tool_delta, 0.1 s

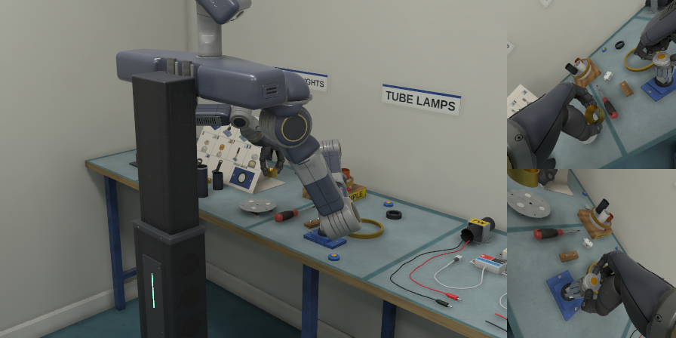R 234 729 1868, 0 100 -1, 27 1 96, 18, tips 16 23 107, 17 69 107, 6 45 63, -10 43 56, -22 42 50. L 57 658 1986, 1 100 0, -77 0 -64, 32, tips 16 -22 124, 24 -69 125, 7 -70 125, -10 -43 56, -22 -42 51. Base. Camera 858, 0 31 95, 100 0 0

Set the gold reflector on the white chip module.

R499499504499500500485t500504498i501493497m500500500r500500500l500500500 L501500500500500500485t501478494i498511497m500510497r500500500l500500500 B500500500
